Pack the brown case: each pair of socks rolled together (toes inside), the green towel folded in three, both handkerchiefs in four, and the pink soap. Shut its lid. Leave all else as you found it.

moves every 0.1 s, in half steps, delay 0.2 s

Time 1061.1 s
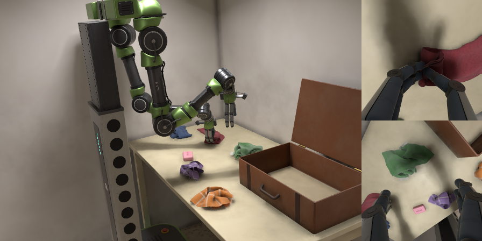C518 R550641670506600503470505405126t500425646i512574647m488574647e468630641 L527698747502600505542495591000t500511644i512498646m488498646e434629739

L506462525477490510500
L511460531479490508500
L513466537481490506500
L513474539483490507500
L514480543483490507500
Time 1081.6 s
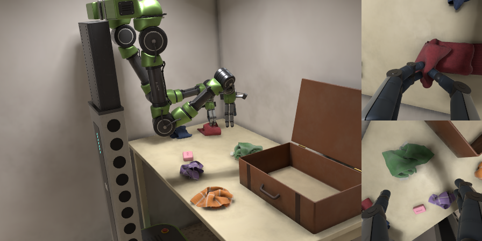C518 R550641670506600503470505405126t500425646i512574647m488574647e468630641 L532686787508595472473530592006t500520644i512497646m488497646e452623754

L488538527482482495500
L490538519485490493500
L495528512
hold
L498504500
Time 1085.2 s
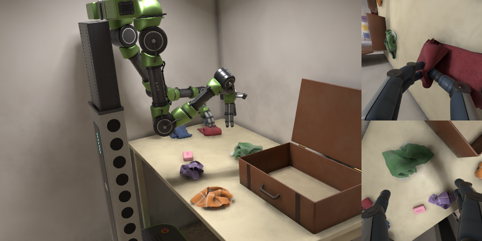C518 R550641670506600503470505405126t500425646i512574647m488574647e468630641 L531690791531562428475578557005t500519644i512497646m488497646e453619768

L488504519510500505500
L491504517510500505500
L493502513
hold
hold
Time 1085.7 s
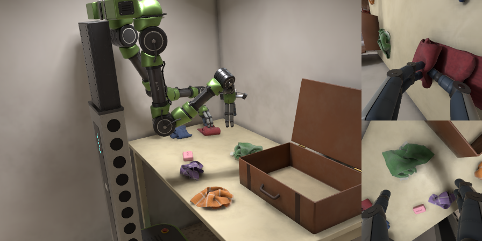C518 R550641670506600503470505405126t500425646i512574647m488574647e468630641 L529692795529567432473574561005t500519644i512497646m488497646e453619768

hold
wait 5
L498498502508500503500m500509496
L496498504514500505500t500494499i500501498m500502498
L496496506521500508500t500501501i500488500m500489500
L496496506525500510500t500504501i500481500m500481500
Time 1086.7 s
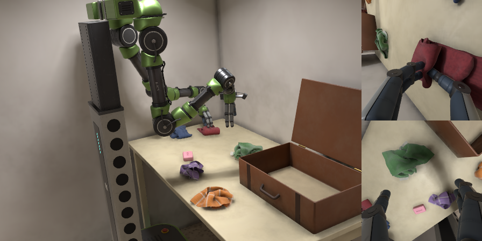C518 R550641670506600503470505405126t500425646i512574647m488574647e468630641 L528692796528570434472572564005t500519644i512497646m488497646e452620768

L495496508529500512500t500505501i500481500m500482500
L495496508533500513500t500505501i500488500m500487500
L495494508535500515500t500502500i500495500m500495500
L496492506535500515500m500499500
L498488504533500515500
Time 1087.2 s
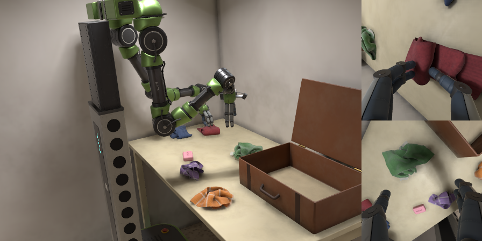C518 R550641670506600503470505405126t500425646i512574647m488574647e468630641 L527692798522583449467556576030t500524646i512477646m488477646e451622763

L498482502533500515500
L498466498535500515500
L499452494537500515500
L505450482535500513500
L511456469531500513500
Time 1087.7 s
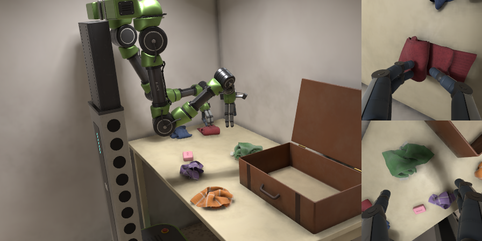C518 R550641670506600503470505405126t500425646i512574647m488574647e468630641 L527689799512595470462532587030t500524645i512477646m488476646e451623758

L515464459527500512500
L518466455525500510500
L518468453525500510500
L518468455523500510500
L513478467
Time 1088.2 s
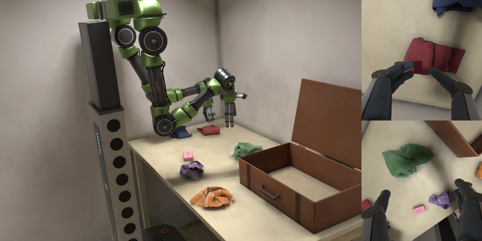C518 R550641670506600503470505405126t500425646i512574647m488574647e468630641 L529681793504600491460510591030t500524645i512477646m488476646e453623752

L505486482
hold
L498498500502500500500
hold
hold
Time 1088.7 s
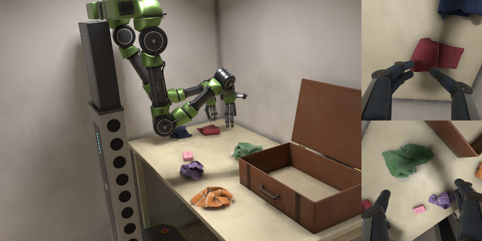C518 R550641670506600503470505405126t500425646i512574647m488574647e468630641 L531677789500600500460500592030t500524645i512477646m488476646e455623750

hold
L503514492506508502500t500502500i500498500m500498500
L505532486512516505500
L508544481518522505500
L508550481522524506500
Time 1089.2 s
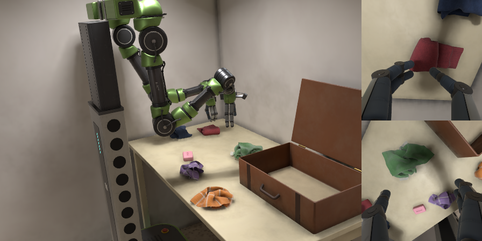C518 R550641670506600503470505405126t500425646i512574647m488574647e468630641 L532678789500600501461499592031t500525645i512476646m488476646e455623750

L508550481522526506500
L506550480522524506500
L503546486
L501540492508510501500
L500536498
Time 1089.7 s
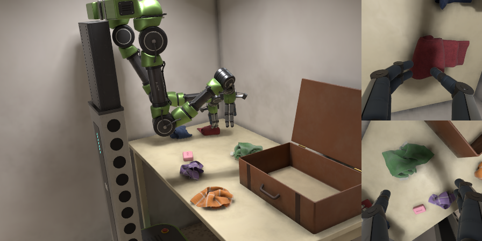C518 R550641670506600503470505405126t500425646i512574647m488574647e468630641 L534687785496599515477484596034t500526645i512475646m488475646e455623746

L498534500
L498534500500500500500
L498532500
L498522500
hold
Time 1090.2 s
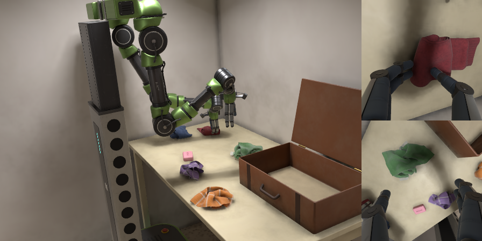C518 R550641670506600503470505405126t500425646i512574647m488574647e468630641 L534696784496598519481481596034t500526645i512475646m488475646e457622746

hold
L498506500
hold
Lt500500501
hold
Lt500496500i500504500m500504500
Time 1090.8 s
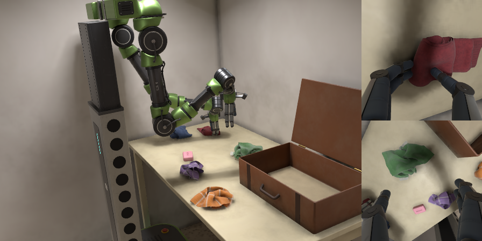C518 R550641670506600503470505405126t500425646i512574647m488574647e468630641 L534698784496598519481480596035t500527645i512475646m488474646e458622746

L496506502t500495500
L496506504496500500500i500504500m500504500
L496506506t500501500i500504500m500504500
L496506506494500500500t500501500i500504500m500504500
L496506506i500504500m500504500
L496506506i500504500m500504500
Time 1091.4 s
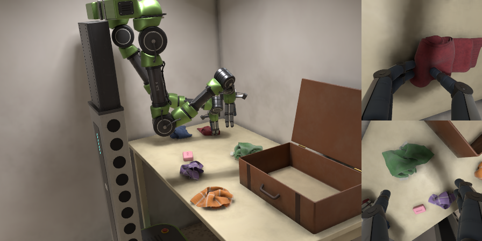C518 R550641670506600503470505405126t500425646i512574647m488574647e468630641 L534698785496598519481481596028t500525645i512480646m488479646e458622746

L496506506496500498500i500504500m500504500
L495506508i500505500m500504500
L495506508494500500500i500505500m500504500
Li500505500m500504500
L494506505i500505500m500504500
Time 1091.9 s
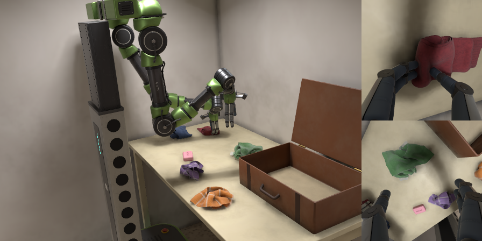C518 R550641670506600503470505405126t500425646i512574647m488574647e468630641 L534698786497598517480482596022t500525645i512485647m488484646e457622746

L494506505496500500500i500505500m500504500
L493506507i500506500m500505500
L493506507496500500500i500506500m500505500
L493508507494500500500i500507499m500505500
Li500507499m500505500
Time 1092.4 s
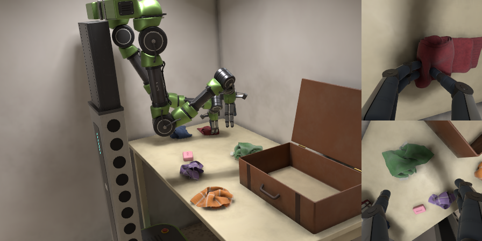C518 R550641670506600503470505405126t500425646i512574647m488574647e468630641 L534698786497599515480484597016t500524645i512492648m488490647e457622747

Li500507499m500506500
L494508503m500506500
L494508503498500500500i500503499m500504499
Lt500496499i500506497m500505497
Lt500491498i500509495m500507496
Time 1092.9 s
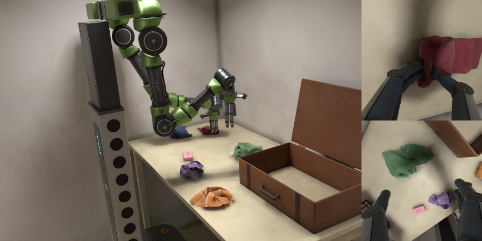C518 R550641670506600503470505405126t500425646i512574647m488574647e468630641 L534698787497599514480486597012t500525645i512496648m488495648e457622747

Lt500488497i500511494m500509495
hold
Li500508496
hold
hold
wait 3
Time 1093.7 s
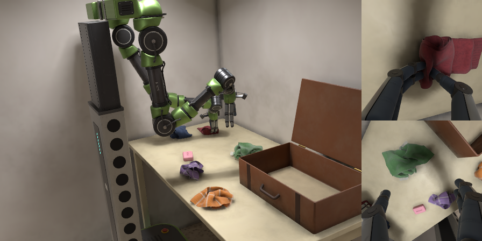C518 R550641670506600503470505405126t500425646i512574647m488574647e468630641 L534698787497599514481486597006t500522644i512499646m488498645e457622747

hold
L494496501488498497500
L494486505478494496500
L491476507470492494500
L493472507466490493500
L493470507465490491500
L496470506465492491500
L496472504467492491500i500509496
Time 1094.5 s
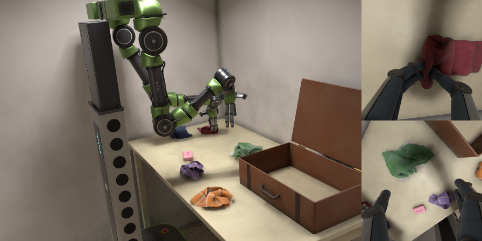C518 R551641670506600503470505405126t500425646i512574647m488574647e468630641 L533695788500600501477499597005t500521644i512499646m488498645e455623749

L496472504467492491500
L496474504467492489500
L496474506465492489500
L494476505465492489500
L493480507467492489500
